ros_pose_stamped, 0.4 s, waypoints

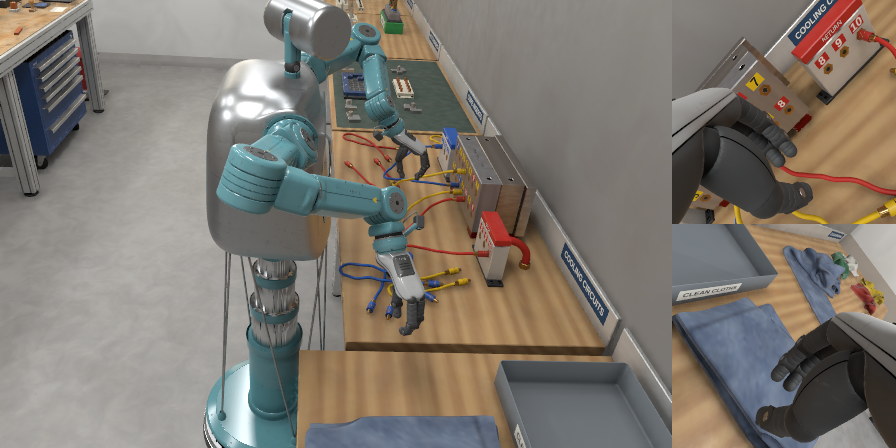R 273 -505 238, 0 0 -100, 34 -94 0, 27, tips 15 26 124, 21 68 125, 4 68 125. L 386 182 193, 1 -1 -100, -99 11 -1, 28, tips 15 -25 124, 21 -68 126, 4 -69 126. Base. Camera 76 -1353 987, 6 84 -54, 100 -3 6
right_pose: {position: {x: 0.2731, y: -0.5051, z: 0.2375}, orientation: {x: -0.985, y: -0.173, z: 0.002, w: 0.001}}
right_gripper: {position: 0.0274}
right_thumb: {thumb_x: 0.0149, thumb_y: 0.0257, thumb_z: 0.1244}
right_index: {index_x: 0.0209, index_y: 0.0677, index_z: 0.1253}
right_middle: {middle_x: 0.0040, middle_y: 0.0684, middle_z: 0.1250}
left_pose: {position: {x: 0.3855, y: 0.1824, z: 0.1930}, orientation: {x: -0.667, y: 0.745, z: -0.008, w: 0.002}}
left_gripper: {position: 0.0280}
left_thumb: {thumb_x: 0.0152, thumb_y: -0.0255, thumb_z: 0.1243}
left_index: {index_x: 0.0208, index_y: -0.0683, index_z: 0.1256}
left_middle: {middle_x: 0.0041, middle_y: -0.0687, middle_z: 0.1256}
base: {forward: 0.0000, left: 0.0000, turn_left: 0.000}

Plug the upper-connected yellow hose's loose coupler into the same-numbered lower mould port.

right_pose: {position: {x: 0.2731, y: -0.5051, z: 0.2379}, orientation: {x: -0.985, y: -0.173, z: 0.002, w: 0.001}}
right_gripper: {position: 0.0278}
right_thumb: {thumb_x: 0.0153, thumb_y: 0.0250, thumb_z: 0.1239}
right_index: {index_x: 0.0206, index_y: 0.0685, index_z: 0.1248}
right_middle: {middle_x: 0.0040, middle_y: 0.0686, middle_z: 0.1251}
left_pose: {position: {x: 0.3811, y: 0.1691, z: 0.1929}, orientation: {x: -0.606, y: 0.795, z: -0.007, w: 0.002}}
left_gripper: {position: 0.0282}
left_thumb: {thumb_x: 0.0151, thumb_y: -0.0256, thumb_z: 0.1243}
left_index: {index_x: 0.0208, index_y: -0.0682, index_z: 0.1257}
left_middle: {middle_x: 0.0041, middle_y: -0.0687, middle_z: 0.1257}
